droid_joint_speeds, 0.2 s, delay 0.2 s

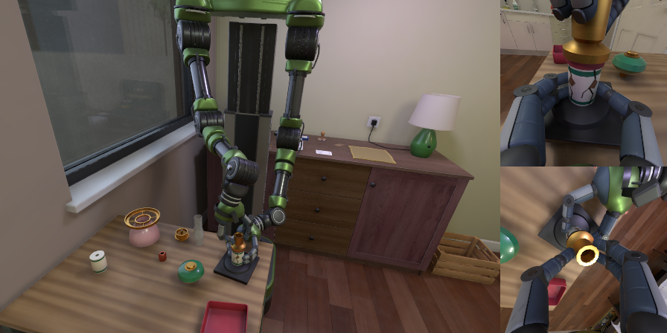R joints -33 30 58 -24 -86 -93, 554 80 888, -17 22 -96, -58 77 28, 26, tips 0 -21 146, 12 22 148, -12 22 148. L joints -6 2 43 120 -54 -47, 547 83 801, 97 -18 -16, -18 -98 -1, 33, tips 0 24 144, 12 -26 146, -12 -26 146. Torso joints 736. Base. Camera 1175 179 1420, -91 -11 -41, -14 99 6

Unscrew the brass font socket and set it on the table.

[0.00, 0.00, 0.01, 0.00, 0.00, 0.00, 0.94, 0.000, 0.079, -0.065, 0.000, -0.068, -0.044, 0.000, -0.072, -0.044, 0.00, 0.00, 0.00, 0.00, 0.00, 0.00, 0.86, 0.000, 0.000, 0.000, 0.000, 0.000, 0.000, 0.000, 0.000, 0.000, 0.000, 0.000, 0.000, 0.00]
